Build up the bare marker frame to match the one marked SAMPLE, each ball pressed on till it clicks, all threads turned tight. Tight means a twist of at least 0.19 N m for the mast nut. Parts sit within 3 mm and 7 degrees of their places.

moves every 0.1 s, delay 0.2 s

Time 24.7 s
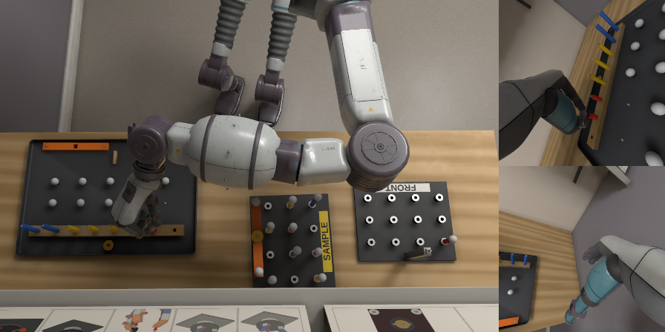C575 R335711323500600499454500411119t521486652i530630654m506630655e325729432 L438770284524591465566511574002t519458652i524426655m509444579e558718311

L501492499e500490501
L500486500e500490501
L500482500t504482494i502519493
L500487501t504483495i502518494
L500491500t504484495i501517494
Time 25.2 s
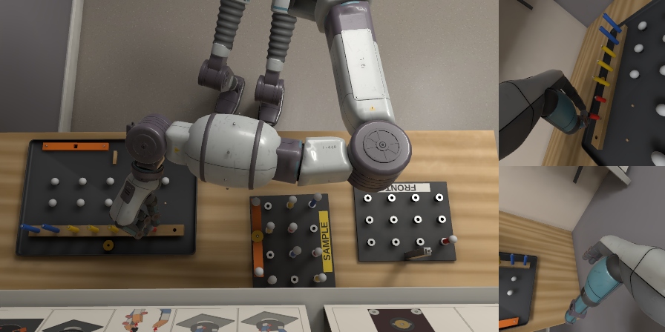C575 R335711323500600500454500411119t521486652i530630654m506630655e325729432 L438766284524591466567510574003t522458653i526427655m509444579e559715312

Li502516494
Lt503485496i501515495
Li502514495
L500498500
L502487500t503486496i502513496
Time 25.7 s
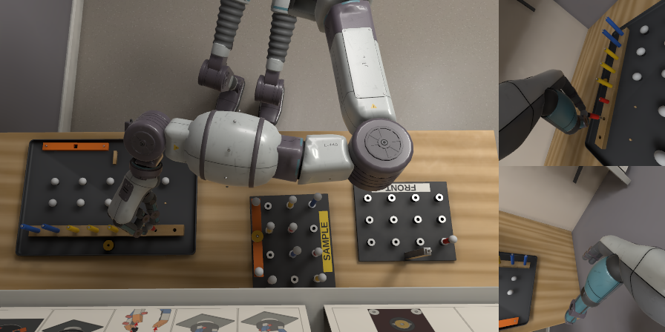C575 R335711323500600500454500411119t521486652i530630654m506630655e325730432 L438763284524591466567510574003t522459653i524427655m509444579e559714312

L505474500
L513461500t503487496i502512496e512478505
L523456501e522475508
L535456502
L544463503
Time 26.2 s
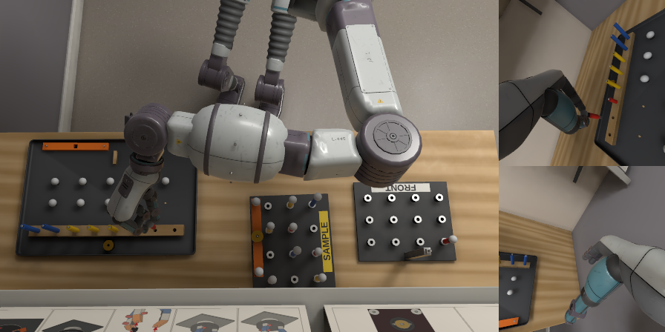C575 R335711323500600500454500411119t521486652i530630654m506630655e325729432 L442752284525591466567510574003t522459653i524427655m509444579e561710313

L550470501500499500500
L553476501e549492517
L556482502501498499500e550495519
L557485503e552500521
L558489502501498500500e551505523
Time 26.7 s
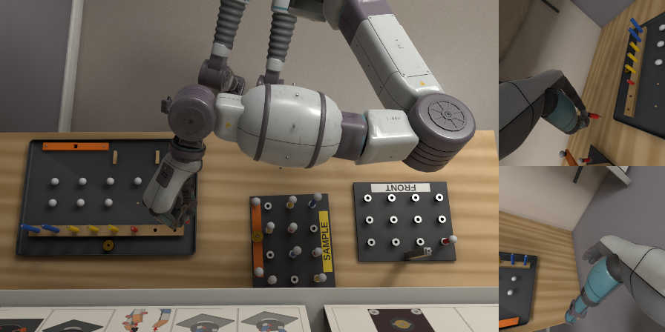C575 R335711323500600500454500411119t521486652i530630654m506630655e325730432 L465735285524590465566511574003t522459653i524427655m509444579e582703320

L558492502e552507526
L559494502501498499500e552507529
L558495502e550509531
L558497502500498500500e548512534
L558498502501498500500e547514536
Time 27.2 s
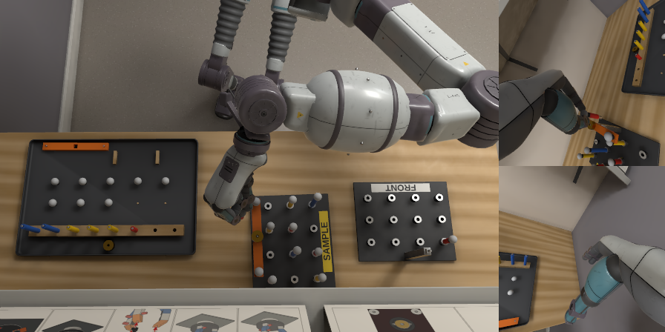C575 R335711323500600500454500411119t521486652i530630654m506630655e325729432 L495730287526591466564510576003t522459653i524427655m509444579e609705333

L559500503e546516539
L559500502501498499500e542515540
L559502503500498500500e540515544
L558503502500498500500
L558505502
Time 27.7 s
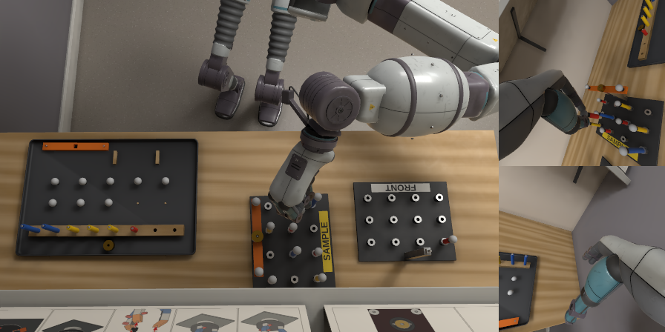C575 R335711323500600500454500411119t521486652i530630654m506630655e325729432 L526730288527591467562510578003t522459653i524427655m509444579e633712352

L558508502501498500500
L558509502
L557512502
L556516502500499499500
L554521502500498500500
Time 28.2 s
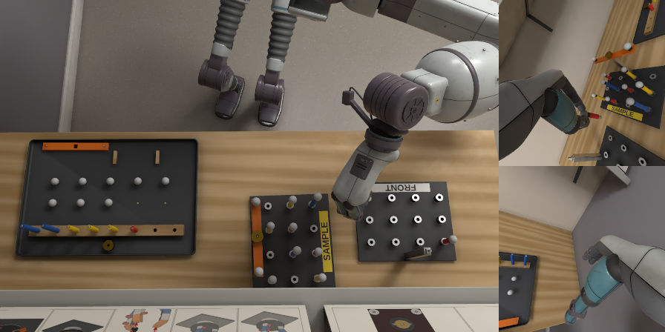C575 R335711323500600500454500411119t521486652i530630654m506630655e325729432 L556733290527591468560510579003t522459653i524427655m509444579e651722377

L550528502e517517550
Re500502499 L546534502500499500500e513518547
L536541502e511514540
L524543501e508508533
L512540501e505504521
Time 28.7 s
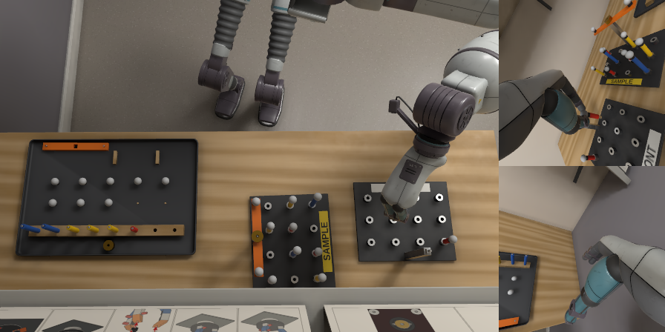C575 R335711323500600500454500411119t521486652i530630654m506630655e325730432 L582747291528591468559510580003t522459653i524427655m509444579e660731403

L505531501e503503512
L500516500e501502505
L500506500
hold
hold
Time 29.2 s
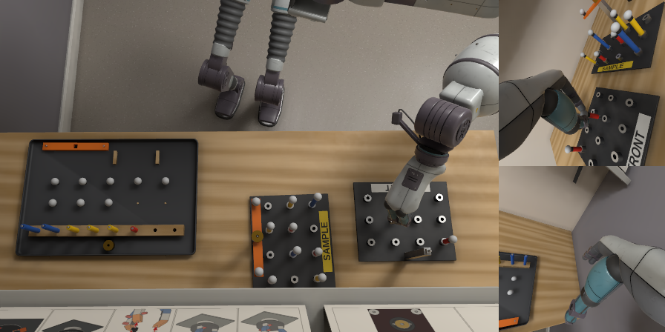C575 R335711323500600500454500411119t521486652i530630654m506630655e325729432 L586762291528591468559510580003t522459653i524427655m509444579e662733413

hold
L499503500502500499500
L499506499503500499500t502488496
L499508499
L500507500
L500506501
